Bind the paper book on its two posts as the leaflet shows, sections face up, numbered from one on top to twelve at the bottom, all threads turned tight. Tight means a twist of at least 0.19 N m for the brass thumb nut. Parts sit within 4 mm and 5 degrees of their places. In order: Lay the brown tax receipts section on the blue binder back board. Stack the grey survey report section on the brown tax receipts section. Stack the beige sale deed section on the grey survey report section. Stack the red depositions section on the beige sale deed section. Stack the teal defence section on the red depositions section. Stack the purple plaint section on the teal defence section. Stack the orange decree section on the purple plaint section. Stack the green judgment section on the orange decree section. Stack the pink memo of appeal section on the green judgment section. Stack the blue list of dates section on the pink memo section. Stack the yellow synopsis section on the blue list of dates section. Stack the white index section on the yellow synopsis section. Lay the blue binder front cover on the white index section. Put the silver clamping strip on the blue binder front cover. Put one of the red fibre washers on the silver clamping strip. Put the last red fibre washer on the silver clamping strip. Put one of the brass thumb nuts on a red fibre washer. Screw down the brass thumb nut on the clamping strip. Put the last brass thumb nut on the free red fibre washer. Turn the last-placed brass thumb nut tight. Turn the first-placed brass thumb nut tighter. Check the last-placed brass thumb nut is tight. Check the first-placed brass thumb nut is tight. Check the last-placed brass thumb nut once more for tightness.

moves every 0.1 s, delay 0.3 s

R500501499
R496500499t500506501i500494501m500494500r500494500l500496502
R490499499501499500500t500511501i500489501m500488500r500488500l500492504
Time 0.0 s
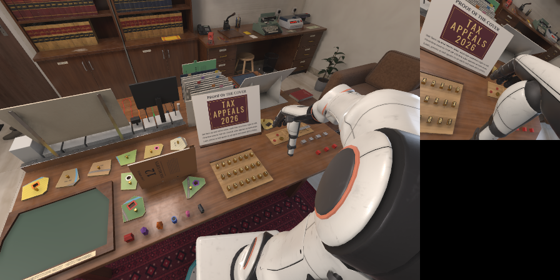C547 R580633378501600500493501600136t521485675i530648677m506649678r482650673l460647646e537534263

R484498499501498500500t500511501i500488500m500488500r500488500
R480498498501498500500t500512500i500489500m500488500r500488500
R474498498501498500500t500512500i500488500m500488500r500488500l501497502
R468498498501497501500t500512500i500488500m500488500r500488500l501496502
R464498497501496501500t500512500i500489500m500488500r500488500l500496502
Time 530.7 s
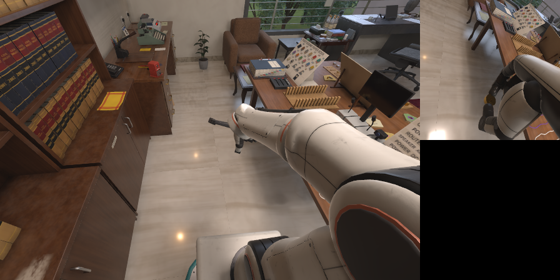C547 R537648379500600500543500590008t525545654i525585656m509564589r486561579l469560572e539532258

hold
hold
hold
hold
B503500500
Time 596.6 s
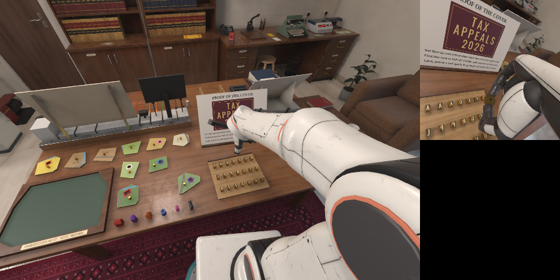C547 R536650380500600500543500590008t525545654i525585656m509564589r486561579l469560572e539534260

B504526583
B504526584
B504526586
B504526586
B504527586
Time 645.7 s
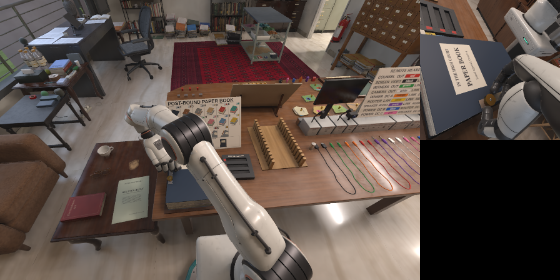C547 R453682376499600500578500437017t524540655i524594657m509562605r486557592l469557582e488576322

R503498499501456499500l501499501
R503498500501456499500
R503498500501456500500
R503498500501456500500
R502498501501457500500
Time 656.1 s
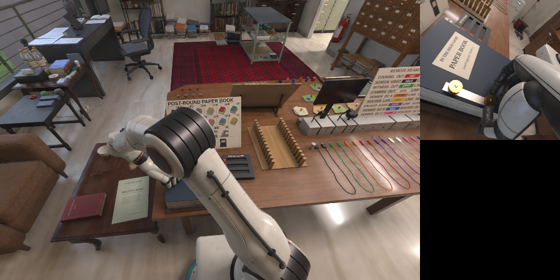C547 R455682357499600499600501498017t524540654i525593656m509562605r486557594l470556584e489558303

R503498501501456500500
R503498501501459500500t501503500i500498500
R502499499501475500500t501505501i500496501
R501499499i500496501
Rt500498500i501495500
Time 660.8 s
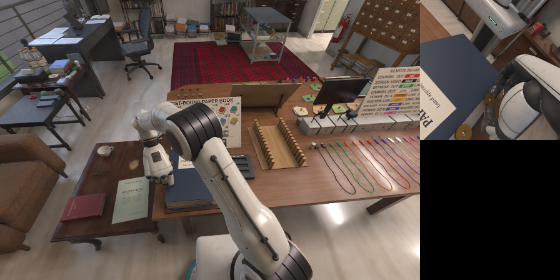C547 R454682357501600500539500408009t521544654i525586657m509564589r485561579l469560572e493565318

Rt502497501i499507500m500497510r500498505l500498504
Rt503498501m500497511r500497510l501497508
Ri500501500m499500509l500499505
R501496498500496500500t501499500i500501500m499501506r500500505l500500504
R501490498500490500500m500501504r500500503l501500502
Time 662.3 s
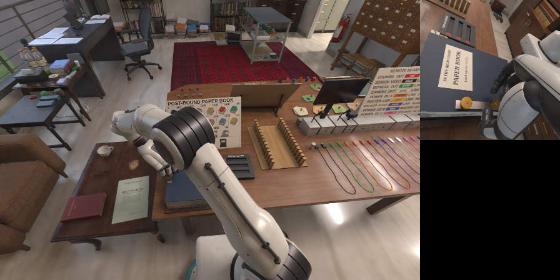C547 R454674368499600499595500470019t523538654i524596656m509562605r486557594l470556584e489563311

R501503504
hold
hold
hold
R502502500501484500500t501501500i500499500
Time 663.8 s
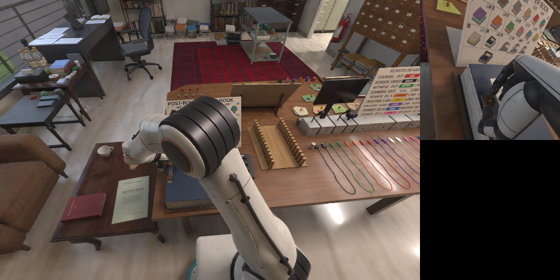C547 R454682378501600500559500581013t524542654i525590656m509562604r486557592l470556583e498549298

Ri501494500
R501499500t501506499i501496498m500500499r500500499l500500499
Rt501512496i501491494m500500496r500500496l501501497
Rt502517493i503486491m500500495l501501496
R500498499501502500500t502517493i503485491m500500495r500500496l501501496
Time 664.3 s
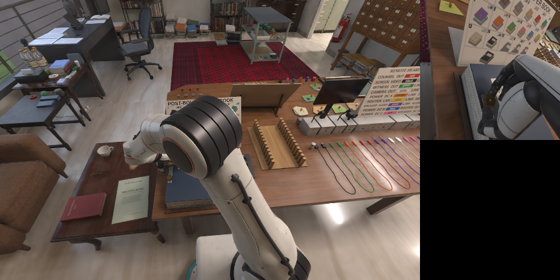C547 R454682377500600500558500581012t524540655i526585658m509562605r486557594l470555585e499549298

R500498499501513500500t502518494i503484492m500500495r500500496l501501496
R500498499500525500500m500500496r500501496
R500498499499531500500m500500496r500501496l500501497
R500499498499532500500m500500496r500501496l500501497
R500499498499532500500t506517493m500500496r500501496l500501497
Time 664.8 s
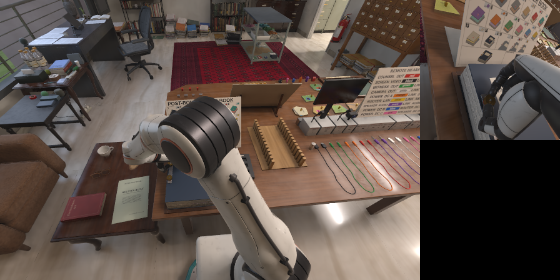C547 R454682377500600501565500576006t524545654i526583656m509562598r486557588l470557579e497550299

R499499498499532500500t508517493m500500496r500501496l500501497
R499499497499532500500
R498499501500529500500t510516493m500502498r499502498l500501498
R498499503500518500500
hold
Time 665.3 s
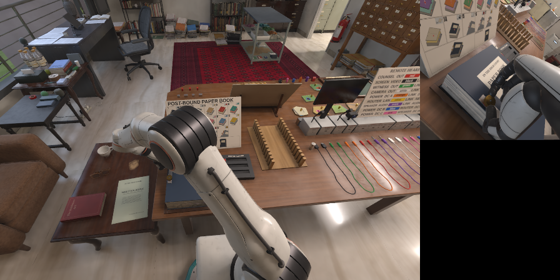C547 R454682377500600500596500527005t518546654i526583656m509562592r486559582l469559574e489560307

hold
Rt508511496i501488495m500500499r500501499
Rt503504499i500496499m500500499
Rt500499500i501500500m500500501r500499500
Rt501499500i501501500m500500501r500499500
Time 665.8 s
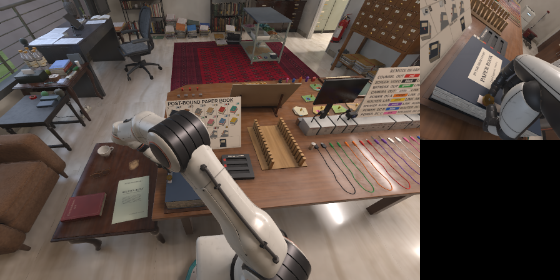C547 R454682376500600501600500500005t518547653i526583656m509564590r486560580l469560572e486565311

Rt501498499i500501499
Rt501498500i500501499
Rt502494501i499505499m500499502r500500502l500499502
Rt504493501i498508500m500499508r500499505
Rt505496500m500500508l501497507
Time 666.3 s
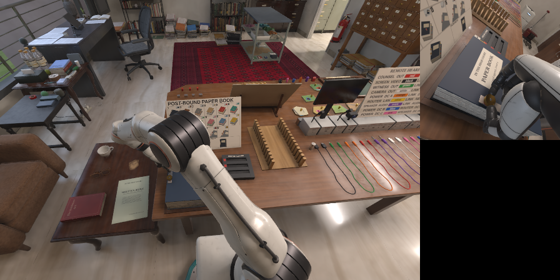C547 R454682377500600500600500499009t517545653i526587656m509564590r486560580l469560572e487565311

Rt504499500i499502500m500500509r500498509l501499504
R501498499t503499500i500501500m500499507l501498507
R501493499m500499506r500499506l501499506
R501487499500499500500r500500503l501498504
R501484497r500500502l500500502
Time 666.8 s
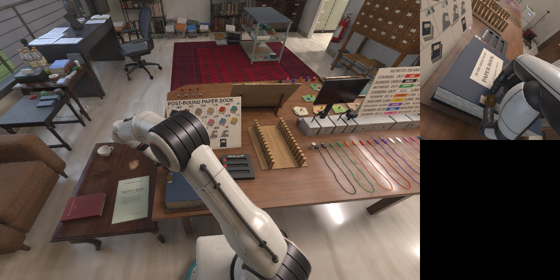C547 R454682377500600500600500500018t522539654i524595656m509563601r486557588l469557578e487566312

R502484493500498500500l500500501
R503488485500497500500r500500501
R503491476500497500500
R503496470500498500500
R503500468500498500500
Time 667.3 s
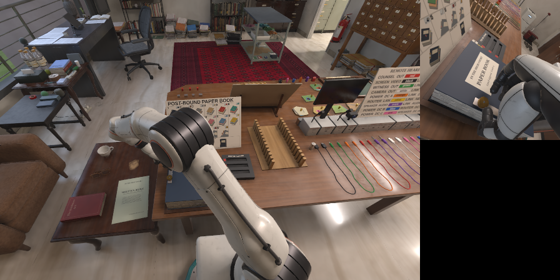C547 R454676375500600500600500502020t524538654i524595656m509562605r486557593l469556584e489562309

R503503471499497499500
R503505477
R502505486500499500500
R502504493
R501501497499500500500
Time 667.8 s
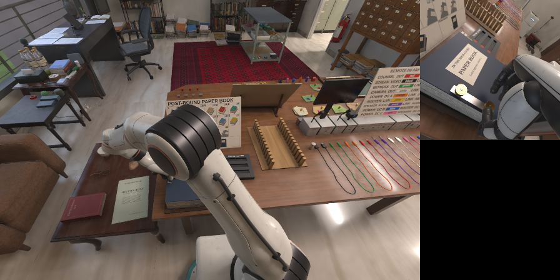C547 R455676360500600500600500507020t524538654i524595656m509562605r486557594l469555584e491554301

hold
hold
hold
R502502499500484500500t500501500i500499500
R503505499500468500500t500504499i500496499m500500498r500500498l501500499
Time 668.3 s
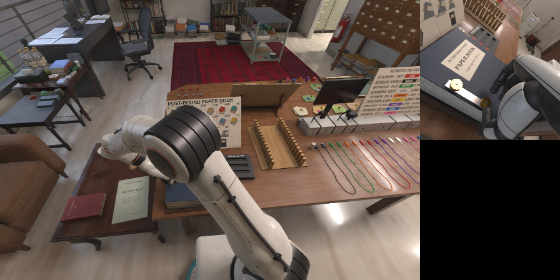C547 R455677357500600500600500508020t524538654i524595656m509562605r486557594l469555584e491554299

R503505499501462500500t500501500i500499500m500500501r499500500l501500500
R503506501501461501500t501504499i501496499m500500498r500501498l500500498
R502507501501461501500t500499500i500499500m500500501r500500501l500500501
R502506501501465500500t500502500i500496499m500500499r500500499l500500499
R501503499501478500500t500502501i500497501m500500502r500500502l500500501
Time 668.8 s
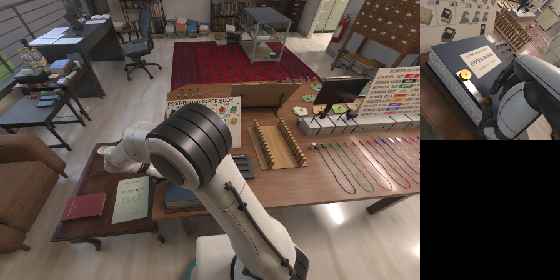C547 R456680357500600500586500551016t524540654i524593656m509562605r486557593l470555584e495549294

Rt500504501i500496501r500500501
Rt500504501i500496501
Rt501500500i500495500
Rt501498500i501495500
Rt501504498i501495498m500500499r500500499
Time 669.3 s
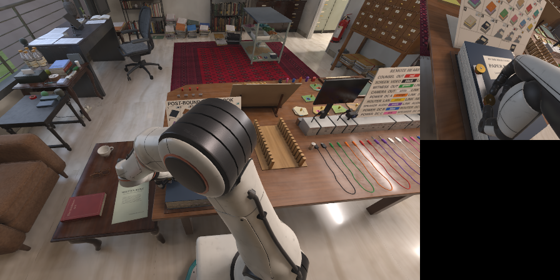C547 R456682357500600500558500582010t524543655i525589657m509561605r486557594l469555584e501543289

Rt501512495i502490494m500500496r500500496l501501497
Rt502518492i503485491m500499495l501501496
Rt501514494i502488493m500500495r500500496
R501498500500502500500t502516494i503486493m500500495r500500496l501501497
R501498500500515500500t503517493i503484492m500500496r500500496l501501497
R500498499500529500500m500500496r500501496l501501497
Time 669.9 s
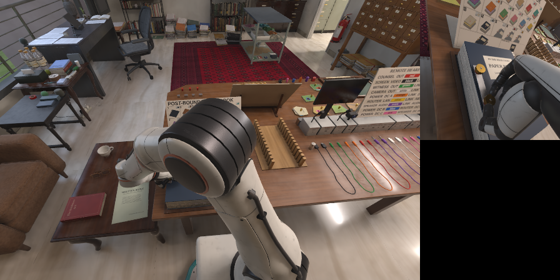C547 R456682357500600500558500582006t524545654i526585656m509561601r486557590l470556581e501543289

R500499499500536500500m500500496r500501496l500501497
R500499499499537500500m500500496r500501496l500501497
R498499500499537500500t506517493i502485493m500501496r500501496l500501497
R498499501499535500500
R499499501499522501500t508517493m500502498r499502498l500501498
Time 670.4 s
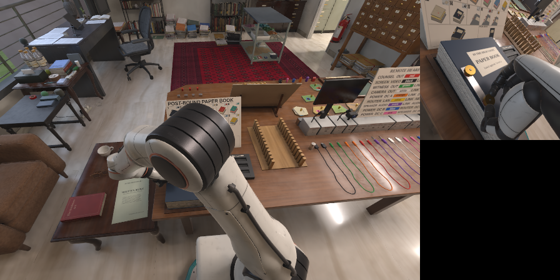C547 R456682357500600501587499550005t521546654i526584655m509561594r486558584l470558576e495548293

hold
hold
R499499501499514500500m500501499r500502499
R498499501499528500500
R498499502499532500500t510518492i503486493
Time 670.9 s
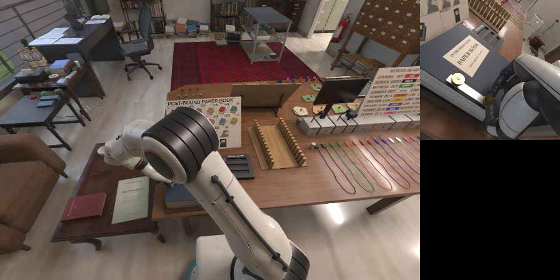C547 R456682357500600501599500512006t519546654i525584656m509564590r486560580l469560573e490555299

R499499502499530500500
R499499500499519500500
R500499500500507501500
R500499500500502501500
hold
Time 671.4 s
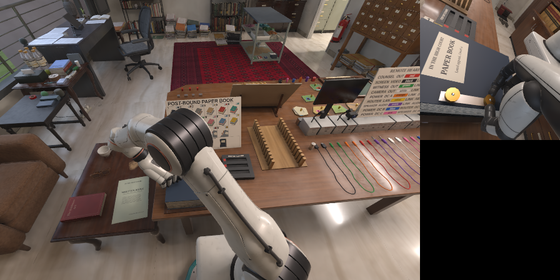C547 R455682357501600500594499467007t521546654i526585656m509564589r486561580l469560572e488561306

hold
R500499501500514501500
R499499501500528501500
R500499503500533500500
R502499504499530500500t508515493
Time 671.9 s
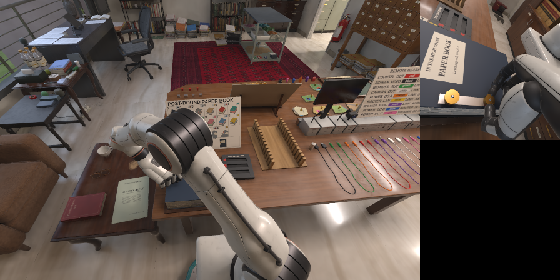C547 R455682356500600500593500462007t521546654i526585656m509564589r486561580l469560572e488561308

R502499504499519501500
hold
R503498504500502501500
hold
Rt508511496i501488495
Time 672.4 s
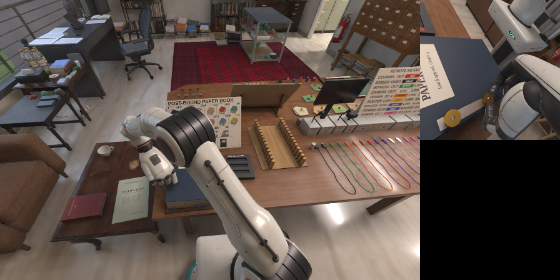C547 R454682356501600500566499425004t520548653i526584656m509564589r486561580l469560572e490565314

Rt503504499i500496499
Rt500499500i501500500
R503499503i501501499
Rt502498499i500501499
Rt502498499i500501499
Rt502494501i500504499m500499502r500499502l500499502
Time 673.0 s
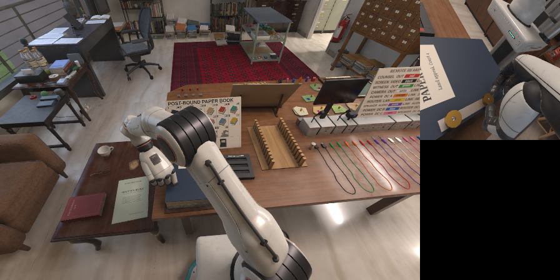C547 R454682357501600500566500425006t518548654i526586657m509564589r486561580l469560572e490565315

Rt503492502i499507500m500499508r500500505l500500504
Rt503495501i498506500m500499508r500499506l500498505
Rt502499500i498502500m500500509r500495506l501497508
R501498499500499501500t501500500i499500500m500499508r500496506
R502493499500495501500t501499500i500501500m499499507r500499506l501498504
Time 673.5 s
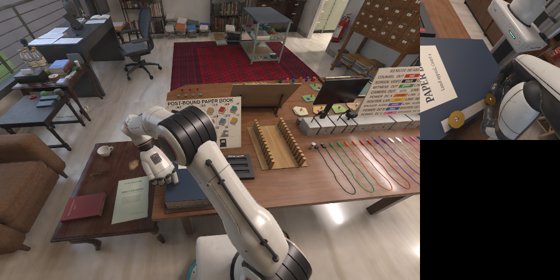C547 R454682357500600500565500424016t521540654i526592656m509563592r486560582l469559575e490565315

R502488499500489500500r500501505l501500502
R501485501500483500500m500500502r500500503l501500502
R501485504500478500500
R500487513501473499500
R500491522501470499500
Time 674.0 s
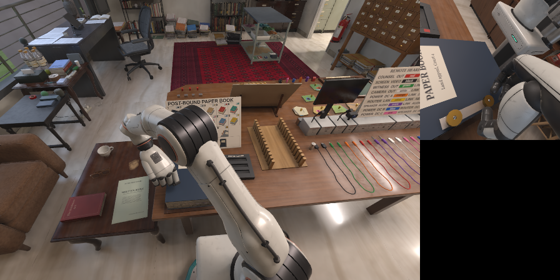C547 R454680357499600500572500430019t524538655i524595656m509562605r486557592l470556583e490563313

R499496528501469500500
R499501531501470500500
R499504529501472499500
R500505523501476499500
R500505513501485500500
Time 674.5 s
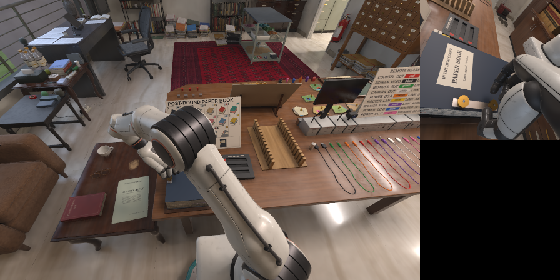C547 R454674366499600499597501474020t524538655i524596656m509562605r486557593l470556584e489561309

R500504505
R501502502
hold
hold
hold
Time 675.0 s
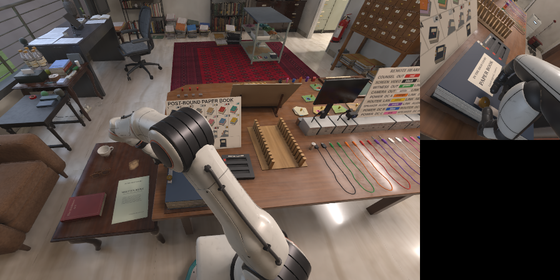C547 R454677376500600499600500509020t524538655i524596656m509562605r486557593l470556584e488562309

R502502499501484500500t500502500i500498500
R503505500501468500500t500503500m500500499
R502505499501462500500t500502500m499500500
R502505500501462500500t500502499i500498499
R502506500501462501500t500504498i500495498m500500496r500501497l500500497
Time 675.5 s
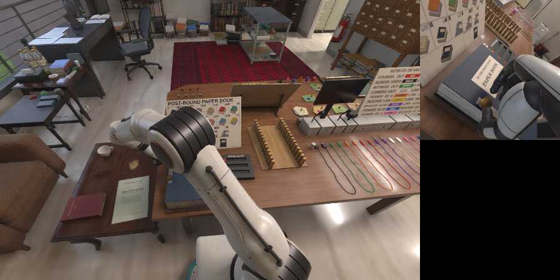C547 R454678377500600500597500525018t524539655i524595656m509562605r486557593l470556584e489560308

R502506500501465501500t500499500i500499500m501500500r500501500l500499500
R501503499501479500500t501504499i501495499m500500499r500501498l500500499
R501500498501493500500t501510497i502490496m500500496r499500496l501501497
Rt502517494i503484493l501501496
Ri502489495m500500495r500500496l501501496
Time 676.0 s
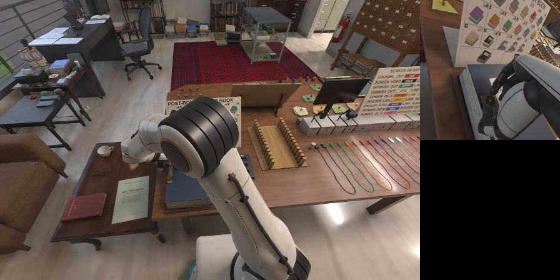C547 R454682378500600500560500580014t524541654i525592655m509562603r486557592l470555583e497550299

Rt502515495i502488496m500500496r500501496l501501497
R502499500500502500500m500500496r500501496l501501497
R501499500500513501500t501515494i502487495m500500496r500501496l500501497
R501500500499524501500m500500496r500501496l500501497
R501500499499529500500m500501496r500501496l500501497
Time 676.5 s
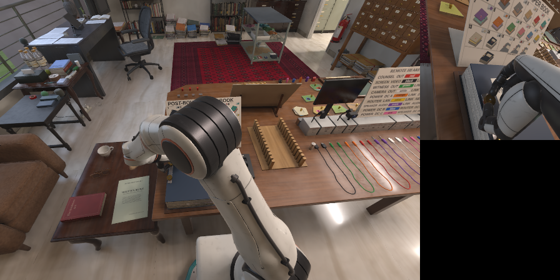C547 R454682377500600501558499581006t525546654i526586654m509562596r486558586l470557578e498549298

R501500498499530500500
R500500498499531500500t506516493m500502498r499502498l500501498
R500500499499531500500
R500500499499531500500
R499499502499528501500
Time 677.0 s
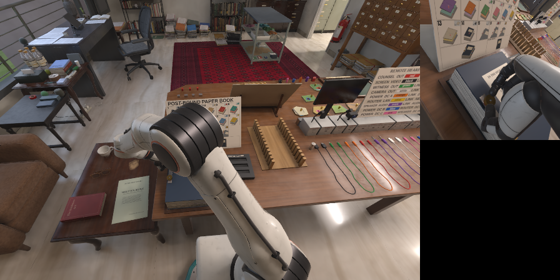C547 R454682377500600501588500547006t520546654i526585655m509563590r486559580l469559573e492555302

R499499503499517501500
hold
hold
R500499503500501500500t508510496i501491496
Rt503503499i501497499
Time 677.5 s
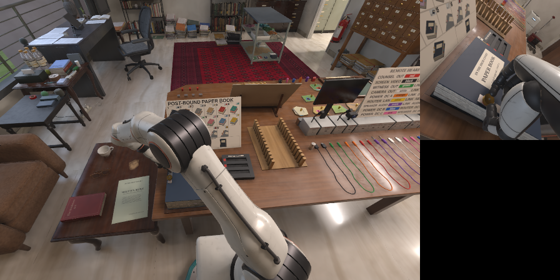C547 R454682376500600501600500505005t518548653i526585654m509564590r485560580l469559572e487564310

Rt500499500i500501500
Rt500499500i500501500
Rt501498500i499501500
Rt501498500i500501500
Rt502495500i499505500m500499502r500499502l500499502
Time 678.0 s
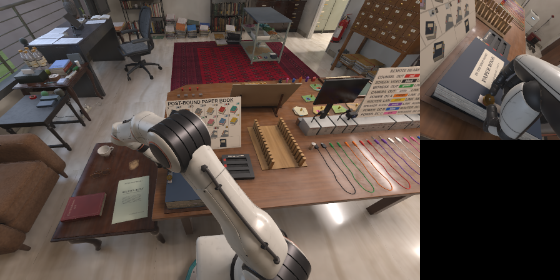C547 R454682376500600501600500505007t517546653i526587655m509564590r485560580l469559572e487564310

Rt505494502i499507501m500499508r501496504
Rt505495501i499505501m500497510r500498508l501497507
Rt504498501m500499510r500499506l501499504
R501498499t502499500i500501500m500500507r500500504l501498507
R501491499t501499500i500502500m500501505r500500503l501499506
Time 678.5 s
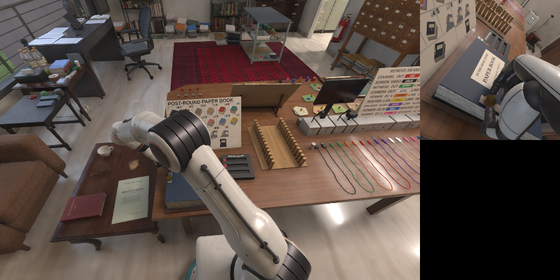C547 R454682377500600501600500504016t521540654i525593656m509563595r486558583l468558574e487565311

R501483499t500498500i499502500m500500503r500500503l501498504
R502479498500499500500t500497500i499503500r500500503l501500502
R504478496500498500500r500500503
R508475491500495500500t500495500i500504500r500500503l500500501
R512472486500492500500t500498500i500502500
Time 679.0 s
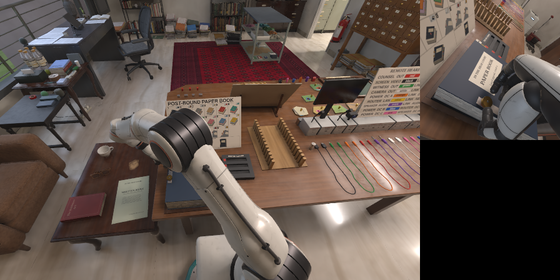C547 R454678377500600501600500505020t523537654i524596656m509562605r486557590l470555583e488563310

R515470482500490500500t498494506i498506506
R517469481500489499500t500498500i500502500
R518469481500489499500t496495508i498506508
R517470481500489499500t499497506i499503505
R517470480500489499500t497495511i499507514
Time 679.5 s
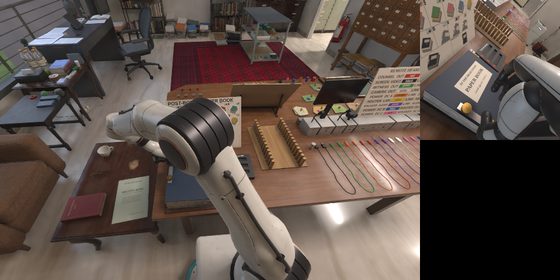C547 R459663370499600501598501519030t522531658i523603660m509562605r486557594l469555585e496551301

R516472481499490499500t501492513i500506512
R510482489499494499500t501495510
R504494497t501495505
hold
Rt500499500
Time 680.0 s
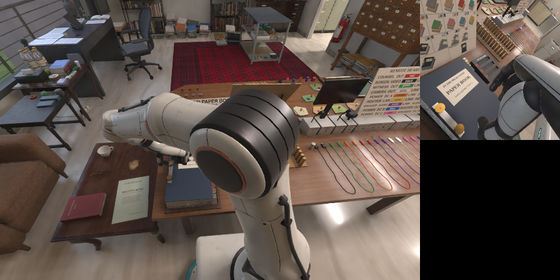C547 R467647361499600501592500538044t521522673i521612675m509562605r486557594l469555585e511539286

R501500499500500500500t501503499
Rt501501500
hold
R501499500t500499500
Rt499500500
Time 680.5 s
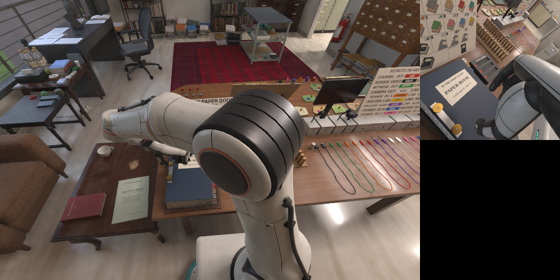C547 R468647360500600500592500539044t522521675i522612676m509562605r486557594l469555585e513538285

hold
hold
hold
hold
hold
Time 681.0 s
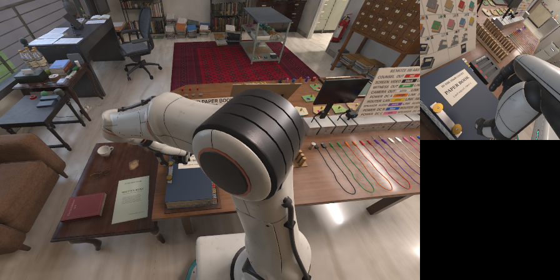C547 R468647360500600500592500539045t521521675i522612676m509562605r486557594l469555585e512538285

hold
hold
hold
hold
hold
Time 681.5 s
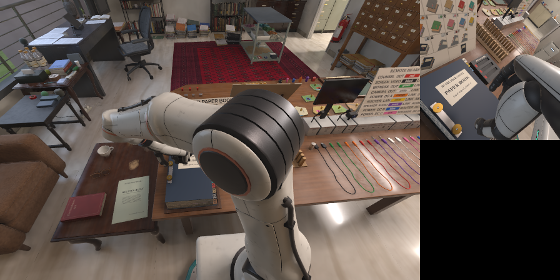C547 R468647360500600500592500539045t521521675i522612676m509562605r486557594l469555585e512538285

done
